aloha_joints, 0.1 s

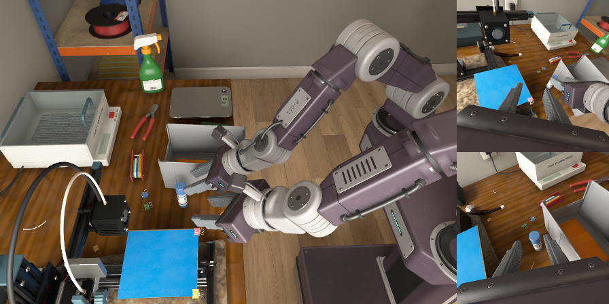R joints -25 46 94 -84 28 116, 614 -66 129, 68 -21 -71, -29 -96 0, 46. L joints 2 24 110 82 27 -108, 572 90 235, 62 -43 -66, -57 -82 0, 44. Torso joints 604. Camera 548 478 849, -3 -66 -75, -100 4 1
[0.038, 0.415, 1.922, 1.436, 0.470, -1.885, 0.40, -0.435, 0.800, 1.647, -1.471, 0.494, 2.027, 0.42, 0.604]

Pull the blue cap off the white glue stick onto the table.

[0.038, 0.416, 1.921, 1.435, 0.470, -1.884, 0.40, -0.430, 0.814, 1.641, -1.489, 0.490, 2.043, 0.42, 0.604]
